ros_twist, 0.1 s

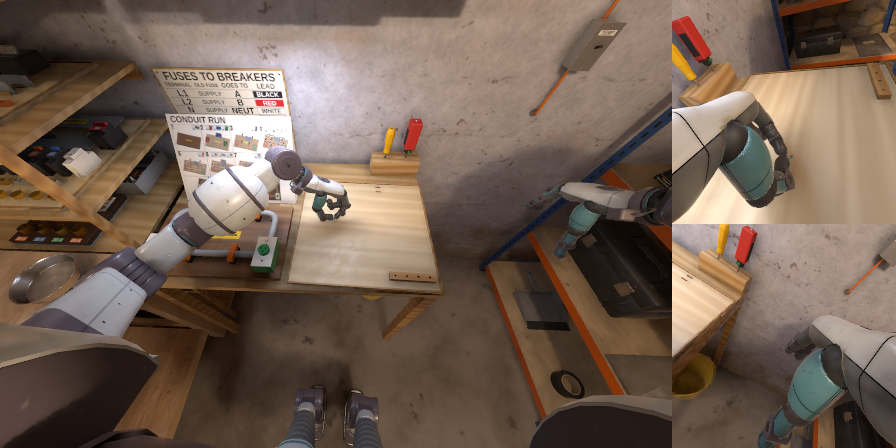R 499 -485 1061, 0 0 -100, 100 1 0, 119, tips 21 -14 152, 30 130 154, 6 130 155. L 581 58 915, -26 -13 -96, -52 86 2, 0, tips 24 -44 133, 27 -67 135, 9 -55 85. Base. Head 6 54. Camera 128 7 1517, 58 6 -81, 10 -100 0

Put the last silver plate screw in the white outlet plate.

right_twist: {linear: {x: 0.000, y: 0.000, z: 0.000}, angular: {x: 0.00, y: 0.00, z: 0.00}}
right_gripper: {position: 0.119}
right_thumb: {thumb_x: 0.000, thumb_y: 0.000, thumb_z: 0.000}
right_index: {index_x: 0.000, index_y: 0.000, index_z: 0.000}
right_middle: {middle_x: 0.000, middle_y: 0.000, middle_z: 0.000}
left_twist: {linear: {x: -0.032, y: 0.045, z: 0.044}, angular: {x: 0.20, y: -0.29, z: -0.54}}
left_gripper: {position: 0.000}
left_thumb: {thumb_x: 0.000, thumb_y: 0.000, thumb_z: 0.000}
left_index: {index_x: 0.000, index_y: 0.000, index_z: 0.000}
left_middle: {middle_x: 0.000, middle_y: 0.000, middle_z: 0.000}
cmd_vel: {linear: {x: 0.000, y: 0.000}, angular: {z: 0.00}}
head: {pan: 0.00, tilt: 0.00}
